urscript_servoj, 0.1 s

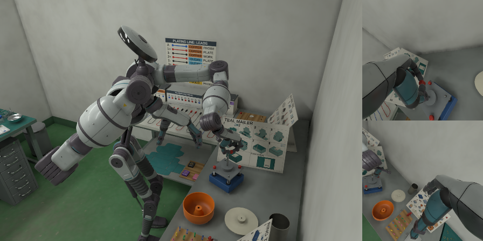R joints 123 111 -63 123 100 -92 14, 347 -581 573, 1 0 -100, 100 0 1, 119, tips 21 -14 152, 30 130 154, 6 130 155. L joints 113 -2 -102 100 64 -103 124, 582 -224 263, 1 9 -100, -91 -41 -4, 3, tips 25 -41 133, 27 -73 135, 9 -56 79. Torso joints 524. Base. Camera 460 -1360 1127, -11 86 -51, 99 11 -3
servoj([2.1477, 1.9362, -1.0995, 2.1390, 1.7504, -1.6134, 0.2367]) # right
rq_move(0) # right
set_thumb([0.021, -0.014, 0.152]) # right
set_index([0.030, 0.130, 0.154]) # right
set_middle([0.006, 0.130, 0.155]) # right
servoj([1.9694, -0.0367, -1.7846, 1.7464, 1.1255, -1.7972, 2.1586]) # left
rq_move(248) # left
set_thumb([0.025, -0.041, 0.133]) # left
set_index([0.027, -0.073, 0.135]) # left
set_middle([0.009, -0.056, 0.079]) # left
set_torso([0.524])
set_base([0.000, 0.000, 0.0000])

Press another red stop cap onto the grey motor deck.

servoj([2.1496, 1.9376, -1.0973, 2.1399, 1.7529, -1.6142, 0.2371]) # right
servoj([1.8051, -0.0499, -1.7516, 1.7188, 0.9422, -1.8329, 2.0981]) # left
rq_move(255) # left
set_thumb([0.027, -0.049, 0.130]) # left
set_index([0.029, -0.065, 0.131]) # left
set_base([0.000, 0.000, 0.0002])
